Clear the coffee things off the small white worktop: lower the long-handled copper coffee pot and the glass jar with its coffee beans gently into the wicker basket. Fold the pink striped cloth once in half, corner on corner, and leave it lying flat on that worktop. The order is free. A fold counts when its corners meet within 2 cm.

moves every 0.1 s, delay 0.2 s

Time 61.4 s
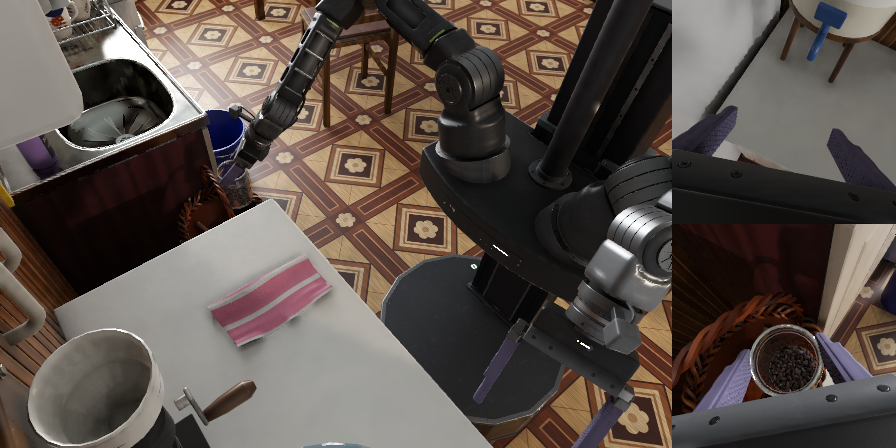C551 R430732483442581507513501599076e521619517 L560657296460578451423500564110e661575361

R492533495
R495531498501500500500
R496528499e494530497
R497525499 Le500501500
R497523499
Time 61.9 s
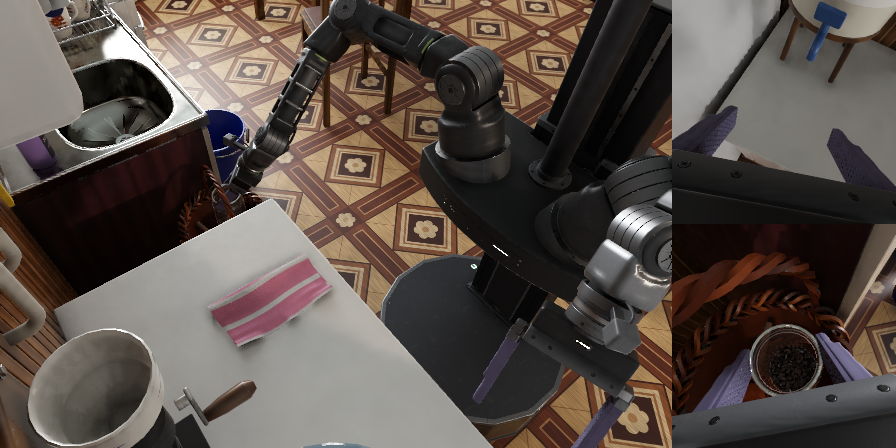C551 R425751480442581508513500599076e513638514 L560657296460578451423500564110e661575361

R498520499500500500500
R498517499
R498516498
R498515498
R499513498
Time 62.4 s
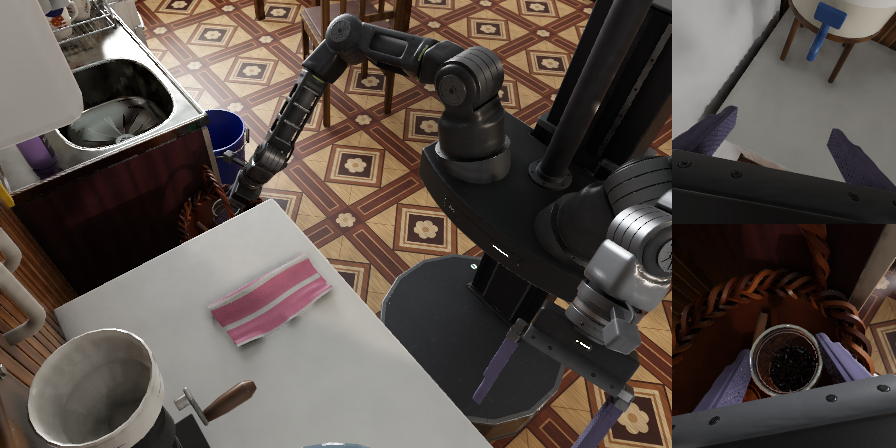C551 R423764479442581508514500599076e512650512 L560657296460578451423500564110e661576361

R500512498
R500510499
R500509499
R500508499
R501507499
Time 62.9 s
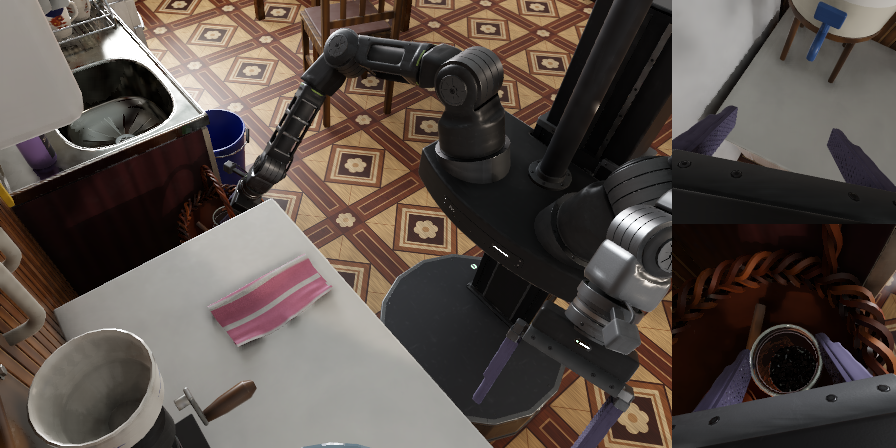C551 R422772478442581508513500599076e511657509 L560657296460578451423500564110e661576361

R501506500
R501505500
hold
R501500499
hold
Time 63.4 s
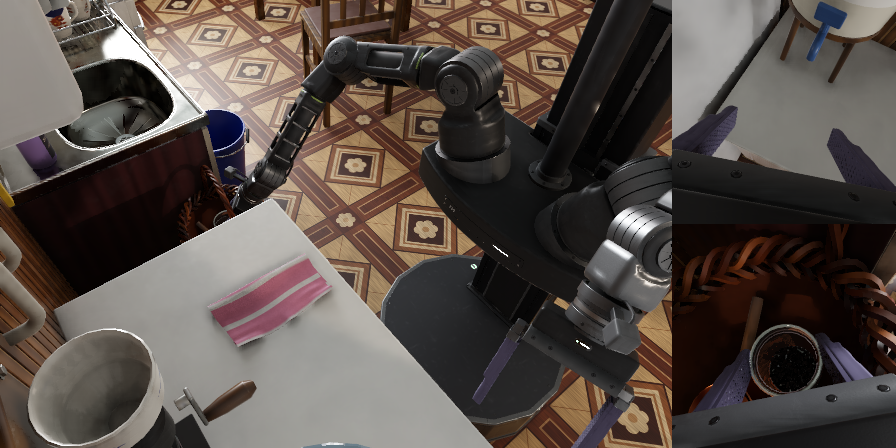C551 R421776478442581508513500599076e510661508 L560657296460578451423500564110e661576361

hold
R501498500
hold
hold
hold
R500499500500500500513
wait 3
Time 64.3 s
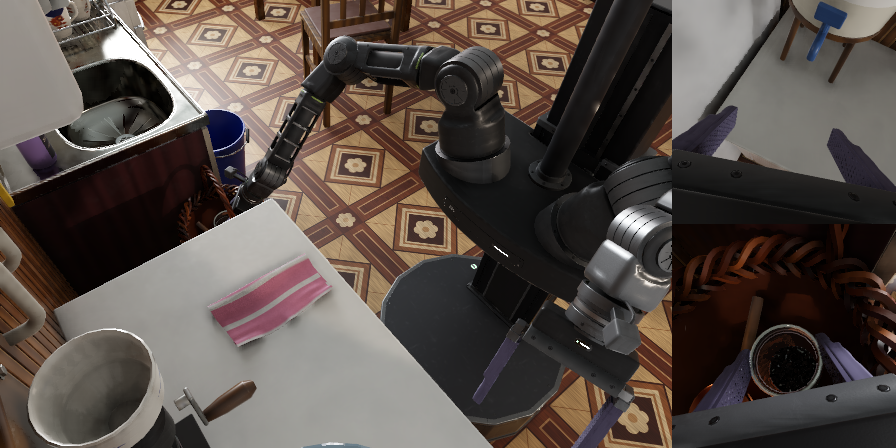C551 R422776478442581508513500599076e510661508 L560657296460578451423500564110e661576361

hold
hold
R501497500
R503490500501500500500
R505483500
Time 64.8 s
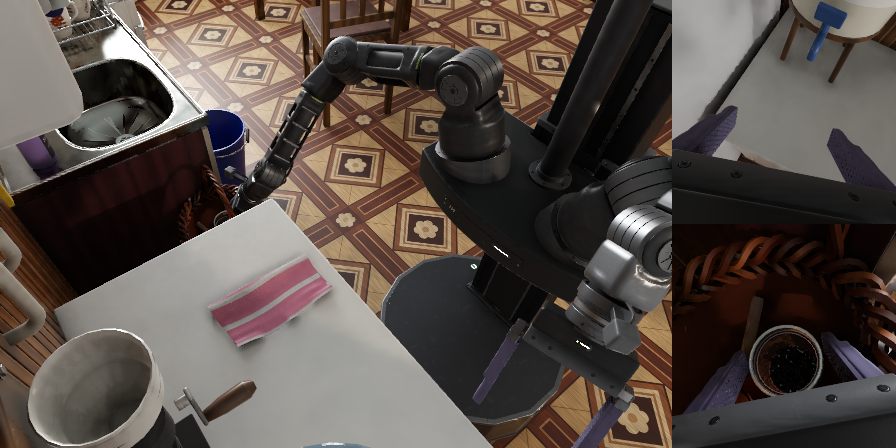C551 R421776478442581508513500599089e510661507 L560657296460578451423500564110e661576361

R505478501
R505474502501501499500
R506471502
R507467504501500499500
R509461506501500499500
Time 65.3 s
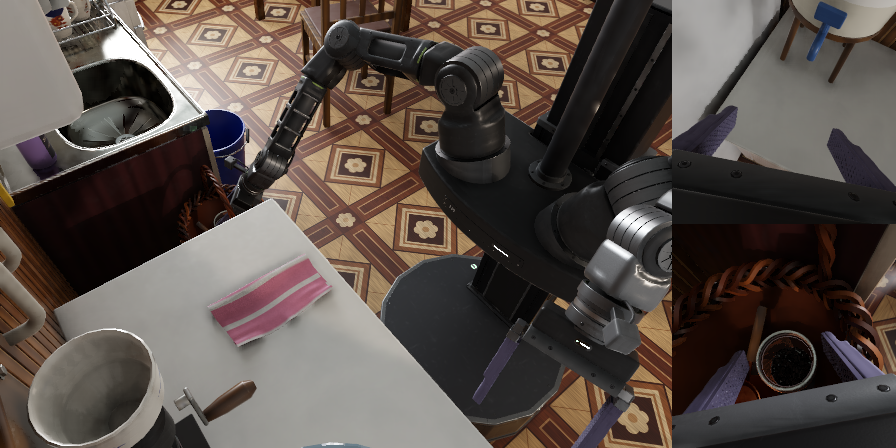C551 R424765478442581509514499599089e511653510 L560657296460578451423500564110e661576361

R512456507501501499500
R516453509
R518452510e519455510
R521452511
R522452510499499500500
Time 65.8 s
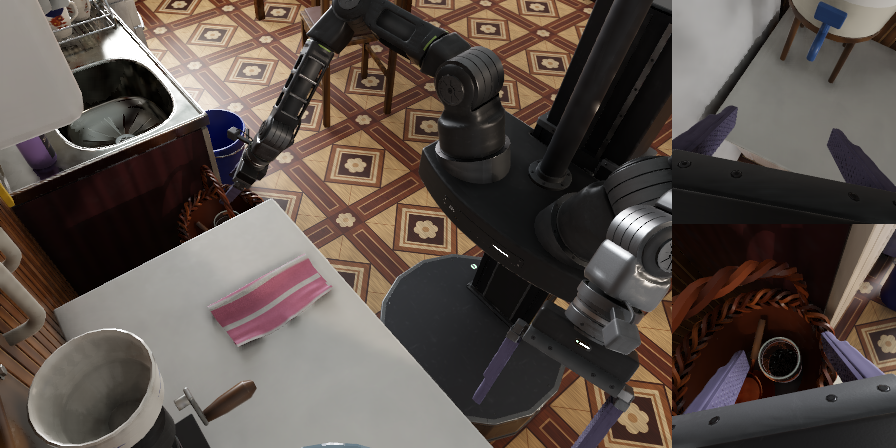C551 R430742482443582511515497599089e515632515 L560657296460578451423500564110e661576361

R521453508498499501500
R518459507498499501500
R513470504
R508481502
R504491501
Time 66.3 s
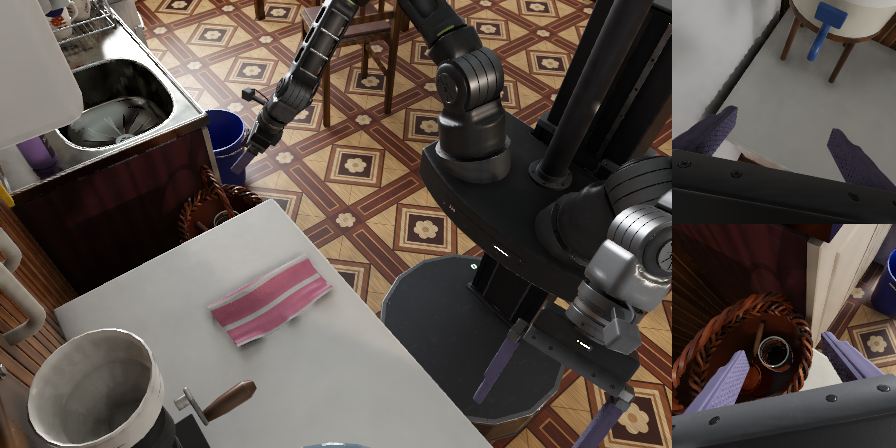C551 R441718487442581508514499599089e529606516 L561657296460578451423500563110e661576361

hold
hold
R500499500
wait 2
R500498500
hold
R500499499
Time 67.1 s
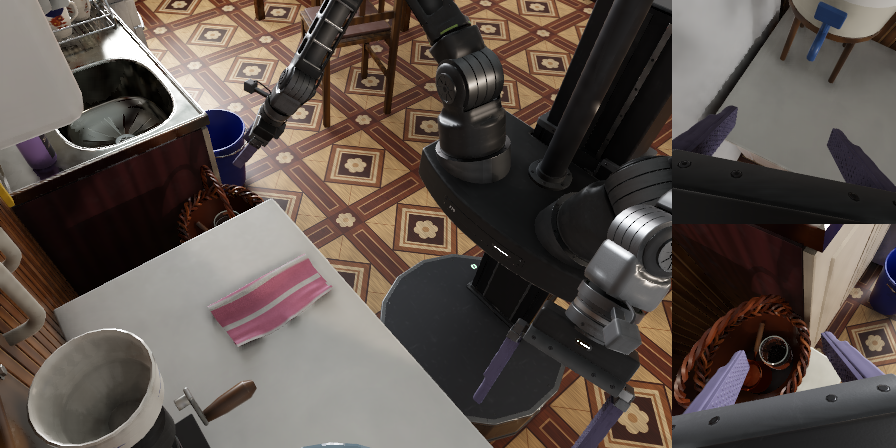C551 R442715487442581508514500599089e532600514 L560657296460578451423500564110e661576361

hold
hold
hold
hold
hold
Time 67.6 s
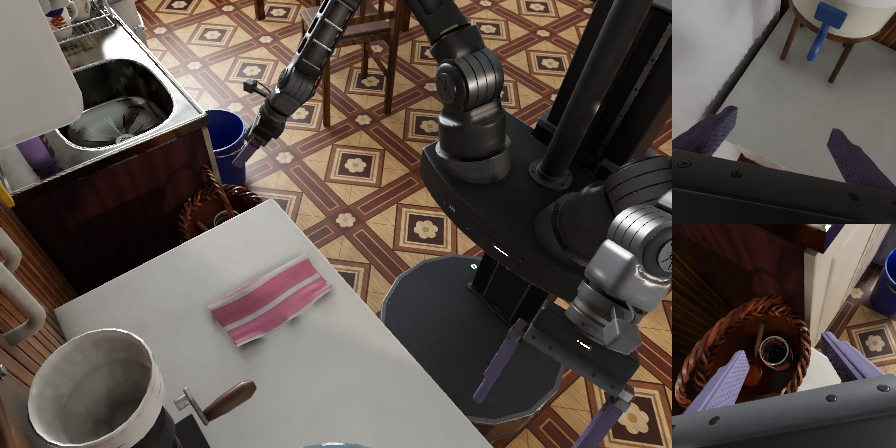C551 R442715487442581508514500599089e532600514 L560657296460578451423500564110e661576361

hold
hold
hold
hold
hold
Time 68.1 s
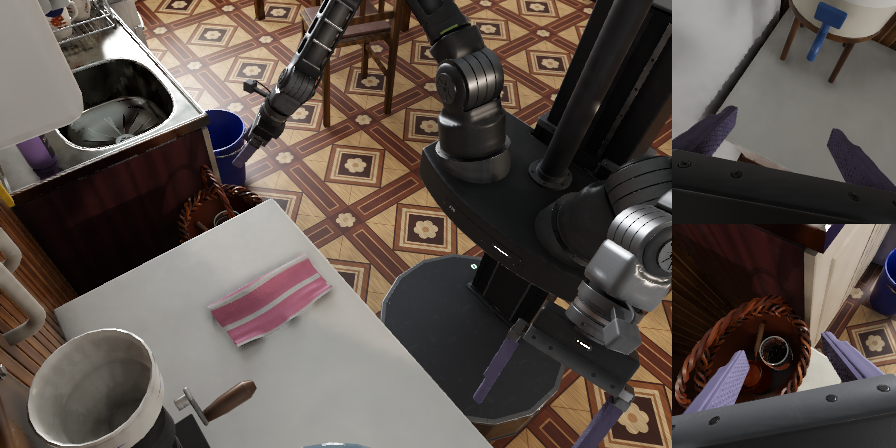C551 R442715487442581508514500599089e532600514 L560657296460578451423500564110e661576361

done
